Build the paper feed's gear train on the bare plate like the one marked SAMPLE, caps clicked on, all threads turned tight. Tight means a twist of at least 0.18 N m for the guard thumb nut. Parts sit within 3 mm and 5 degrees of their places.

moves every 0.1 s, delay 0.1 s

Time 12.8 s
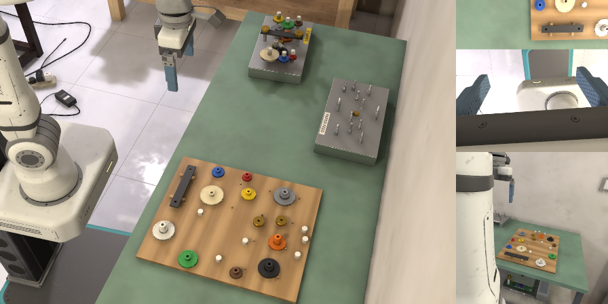C550 R476688463500600499477499403110e383635455

hold
R500498500
R500493500e500493500
R500487500e500486500
R500480500e500480500
R500475500e500479500
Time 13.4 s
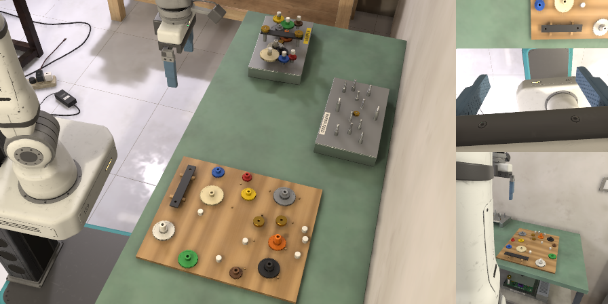C550 R476684463500600499477499403110e384633455

R500473500e500478500
R500475500e500478500
R500477500e500478500
R500478500e500478500
R500479500e500478500
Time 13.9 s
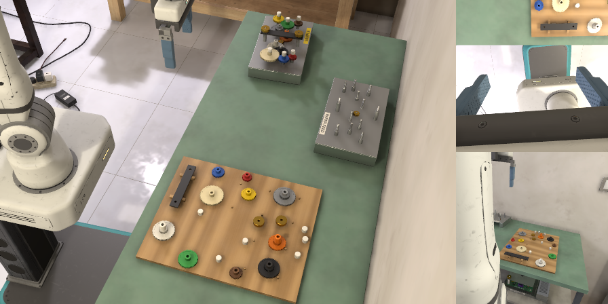C550 R476671463500600499477499403110e384621455

R500479500e500478500
R500479500e500478500
R500479500e500478500
R500479500e500478500
R500478500e500478500
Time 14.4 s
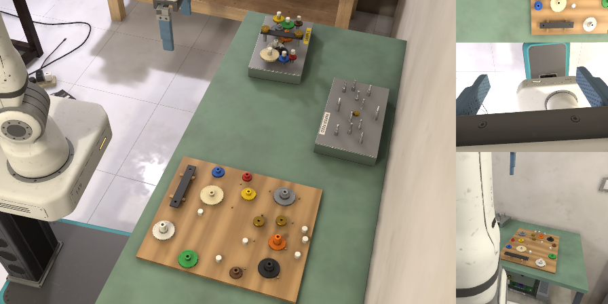C550 R476660463500600499477499403110e384610455

R500477500e500478500
R499478500e499478500
R499483500e499478500
R500490500e499483500
hold
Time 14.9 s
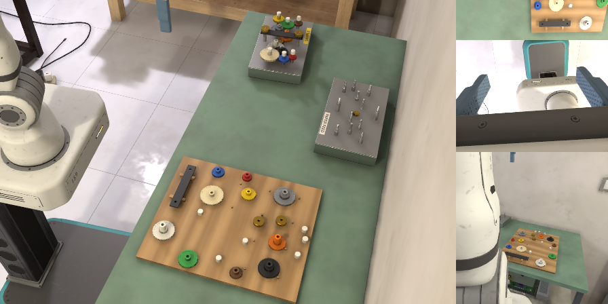C550 R476650463500600499477499403110e383599455

hold
R500499500
hold
hold
R508507503500500500460
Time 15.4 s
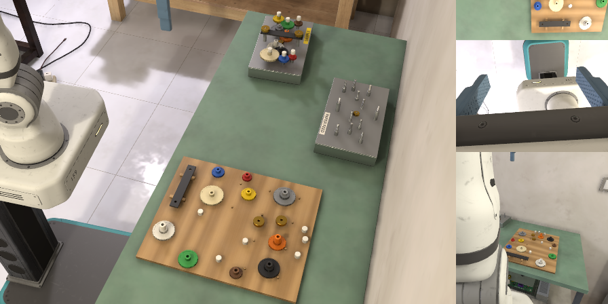C550 R476649463500600499477499403110e384597455

R518516506501500500460
R530527510501501500460
R537534512500501500460
R540538513500501499460
R540538513500501499460
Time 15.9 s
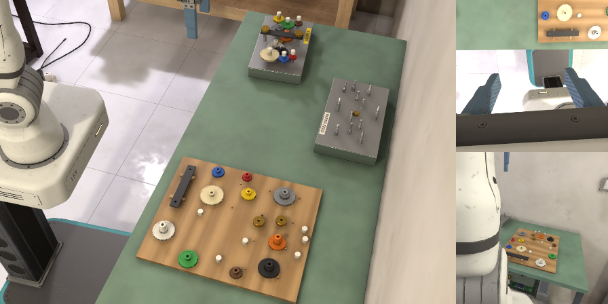C550 R488661467500600500476500403076e394597457

R540537513500502500460
R540538513500502500460
R541538513500501499460
R540538513500501499460
R540537514500501499464
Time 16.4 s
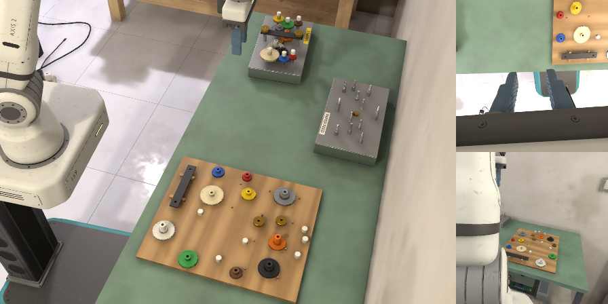C550 R509681473500600500474500404031e417603460

R541538514
R540538513501501500500
R540538513501502500500
R540537513
R540537513500501499500
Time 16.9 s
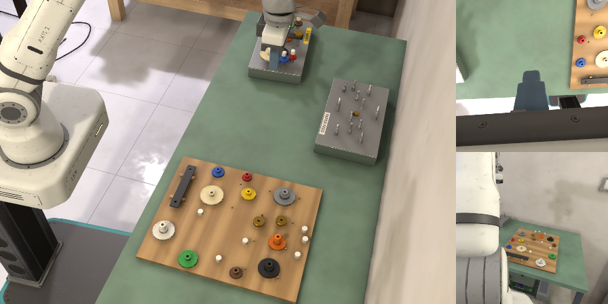C550 R530701480499600500471500404000e440615465

R540538513500501499500
R540538513500501499500
R541537514
R541536514500501499500
R544533514
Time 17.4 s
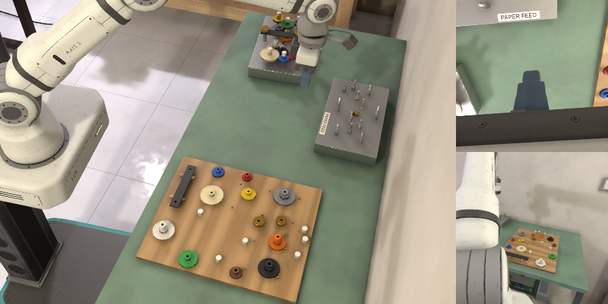C550 R551720487500600500470500405000e461635470

R544529514
R538521512
R529513510
R519506506
R509503503
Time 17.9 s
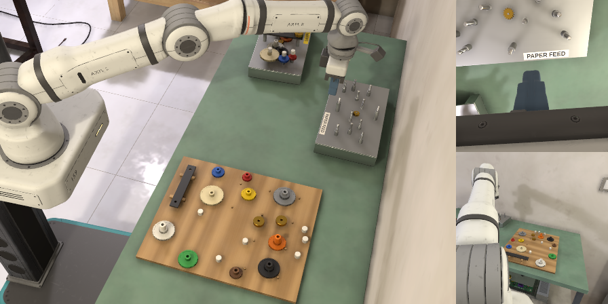C550 R570732493500600500469500405000e478670475

hold
hold
hold
hold
R500501500e504519502
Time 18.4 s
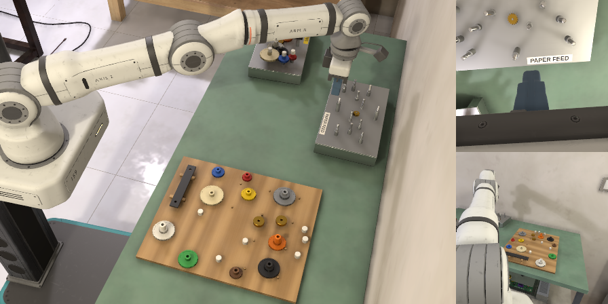C550 R572732493501600500469500405000e480680475

Re504522502
hold
hold
hold
hold
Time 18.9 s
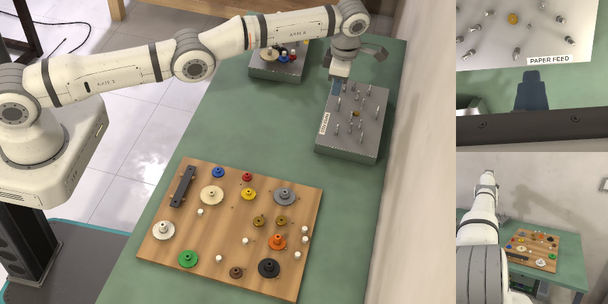C550 R572733493501600500469500405000e481686475

R497500503e496466500
R490499504e489438500
R484497504
R484499504
R486501504
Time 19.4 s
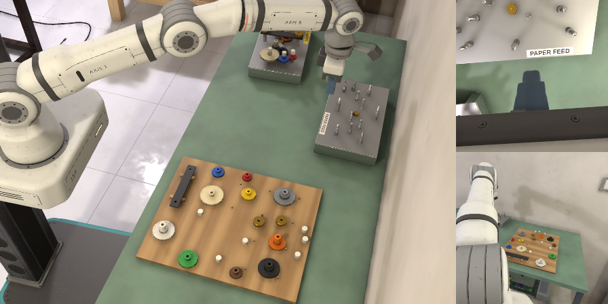C550 R567733495501600500469500405000e477668475

R486500505
R486499504
R488499504
R492500502
hold
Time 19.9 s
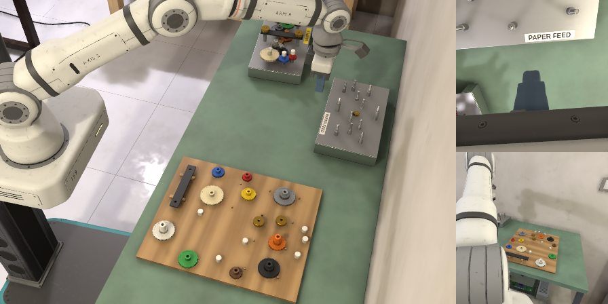C550 R561733497501600500469500405000e472655476

hold
hold
R483499493
R469499486
R473497488500501500500
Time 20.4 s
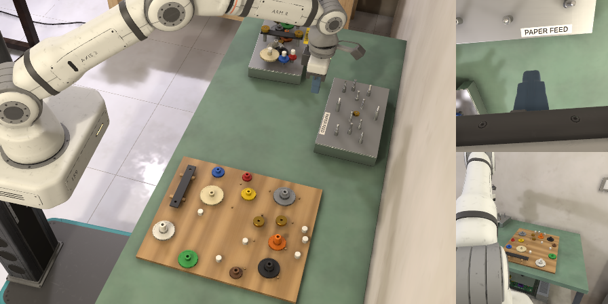C550 R556733495500600500469500405000e470651476

R489499495
R500502500
hold
hold
hold
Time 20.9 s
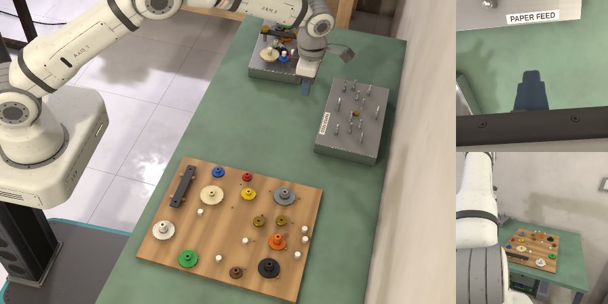C550 R551733493500600500469500405000e466643474

R501489500
R500476499
R497460497
R492456493500500500522
R480468482500500499500
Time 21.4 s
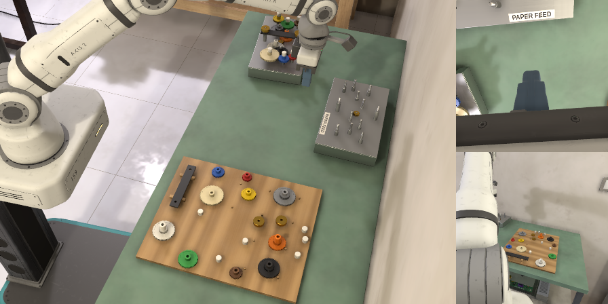C550 R551721492501600500469500405000e464640473

R467487470499500498500
R460499463499500498500
R459502462499500498500
R460504462499500498500
R460504462499500498500
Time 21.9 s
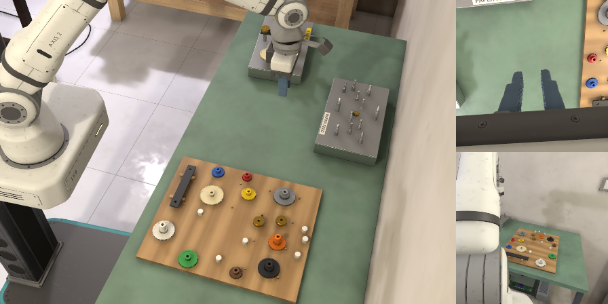C550 R533717477504600499469500405022e449622466

R460505463499500498500
R460506463499500498500
R460506463499500498500
R460506462499500498500
R460506462499500498500
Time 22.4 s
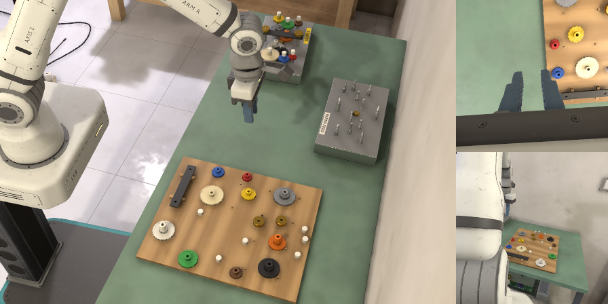C550 R512720457509600498469501405022e432610457

R461507463499500498500
R461507463498500498500
R460507463498500498500
R460507462499500498500
R460507462499500498500
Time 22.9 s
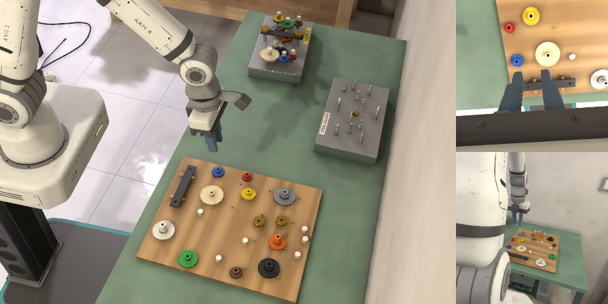C550 R492723438513599496469500405022e418603451

R460507462499500498500
R460506463499500498500
R460506463499501498500
R460507462499501498500
R461507463498500498500
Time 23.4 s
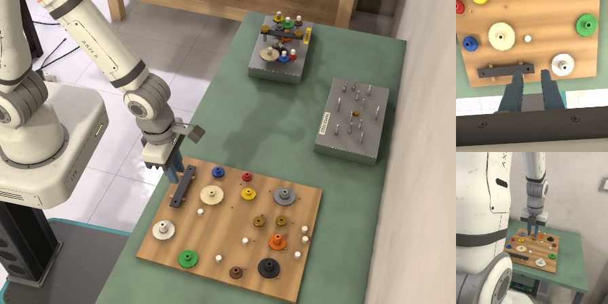C550 R473726421517598495469501405022e405600447

R463506464498500498500
R470505471
R479504480499500499500
R490502490
hold
